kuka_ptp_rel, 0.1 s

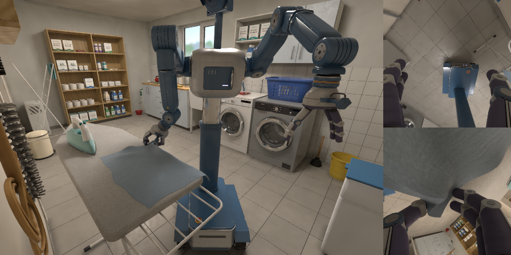R joints 116 3 126 -76 -38 162, 290 -366 890, -33 -57 -75, 19 -82 54, 29, tips 0 -32 146, 12 16 148, -12 12 147. L joints 129 0 67 0 -61 90, 659 225 1089, 0 0 -100, 0 -100 0, 126, tips 0 75 145, 12 -74 147, -12 -74 147. Torso joints 817. Camera 1152 -136 1296, -94 -1 -34, -1 100 0

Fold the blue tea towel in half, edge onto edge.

R: PTP_REL {A1 0.47, A2 -1.11, A3 0.72, A4 0.80, A5 0.65, A6 0.15}
R: GRIP(21.8)
L: PTP_REL {A1 0.03, A2 0.06, A3 0.06, A4 -0.02, A5 0.04, A6 -0.04}
